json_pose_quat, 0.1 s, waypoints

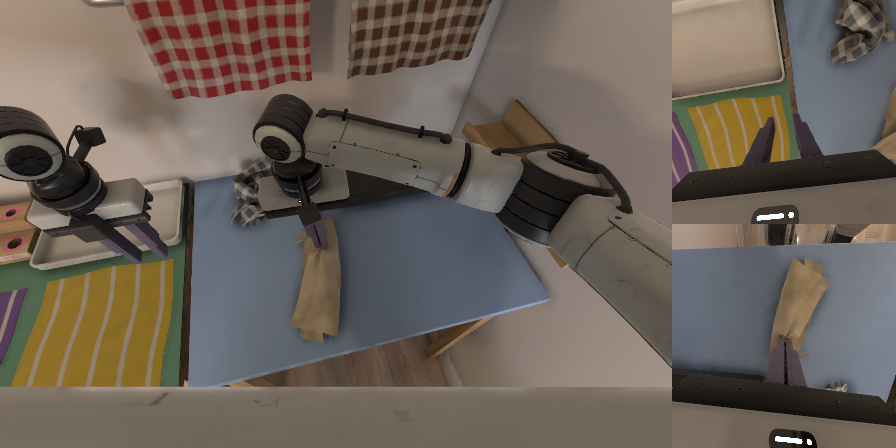R 434 31 89, 1 -11 -99, -10 99 -12, 2. L 399 338 102, 4 1 -100, 22 -98 0, 34. Base. Head 0 56. Camera 141 0 574, 56 0 -83, 0 -100 0
{"right": {"position": [0.434, 0.031, 0.089], "rotation": [0.004, -0.053, 0.997, -0.058], "gripper": 0.002}, "left": {"position": [0.399, 0.338, 0.102], "rotation": [0.002, -0.994, -0.110, -0.022], "gripper": 0.034}, "base": [0.000, 0.000, 0.000], "head": [0.000, 0.976]}

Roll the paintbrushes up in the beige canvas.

{"right": {"position": [0.435, 0.010, 0.097], "rotation": [0.003, -0.050, 0.996, -0.077], "gripper": 0.000}, "left": {"rotation": [0.005, -0.994, -0.110, -0.019]}, "head": [-0.003, 0.973]}
